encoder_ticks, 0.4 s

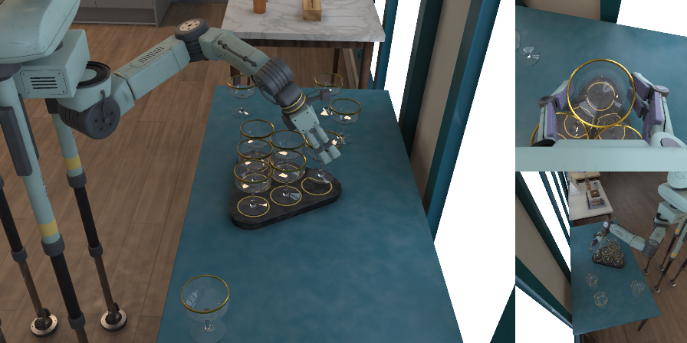R joints -50 102 80 111 -72 -82 111, 811 -45 156, 56 6 -82, 10 -100 0, 90. Torso joints 581. Base. Camera 575 -1188 933, 4 80 -60, 100 -5 1
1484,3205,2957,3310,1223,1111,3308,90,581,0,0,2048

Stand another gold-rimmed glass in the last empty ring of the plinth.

1475,3192,2986,3337,1249,1129,3285,85,582,0,0,2048
